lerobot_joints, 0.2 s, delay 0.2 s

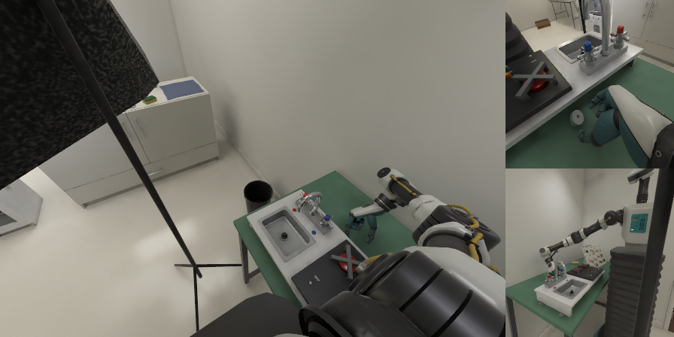R joints -6 63 49 110 -94 -65, 164 -551 847, -48 45 -76, 80 57 -17, 31, tips 15 15 125, 15 78 126, 6 43 74, -10 41 66, -21 39 60. Torso joints 423. Base. Head -30 44. Camera 63 -48 1530, 62 -36 -70, -50 -87 0
{"j1.pos": -5.6, "j2.pos": 62.9, "j3.pos": 48.6, "j4.pos": 110.2, "j5.pos": -94.2, "j6.pos": -64.6, "grip.pos": 32, "thumb_x.pos": 14.7, "thumb_y.pos": 14.7, "thumb_z.pos": 124.8, "index_x.pos": 15.2, "index_y.pos": 78.1, "index_z.pos": 125.5, "middle_x.pos": 6.1, "middle_y.pos": 43.4, "middle_z.pos": 74.2, "ring_x.pos": -9.6, "ring_y.pos": 40.6, "ring_z.pos": 65.9, "little_x.pos": -21.4, "little_y.pos": 39.1, "little_z.pos": 59.6, "t1.pos": 423.4, "forward.pos": 0.0, "left.pos": 0.0, "turn_left.pos": 0.0, "pan.pos": -30.1, "tilt.pos": 44.0}

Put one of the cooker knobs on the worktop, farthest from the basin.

{"j1.pos": -6.0, "j2.pos": 62.7, "j3.pos": 49.0, "j4.pos": 109.9, "j5.pos": -93.9, "j6.pos": -64.5, "grip.pos": 32, "thumb_x.pos": 14.7, "thumb_y.pos": 16.2, "thumb_z.pos": 124.8, "index_x.pos": 15.2, "index_y.pos": 76.7, "index_z.pos": 125.5, "middle_x.pos": 6.9, "middle_y.pos": 43.4, "middle_z.pos": 74.3, "ring_x.pos": -9.7, "ring_y.pos": 40.8, "ring_z.pos": 66.0, "little_x.pos": -21.3, "little_y.pos": 39.1, "little_z.pos": 60.2, "t1.pos": 423.5, "forward.pos": 0.0, "left.pos": 0.0, "turn_left.pos": 0.0, "pan.pos": -29.9, "tilt.pos": 44.0}
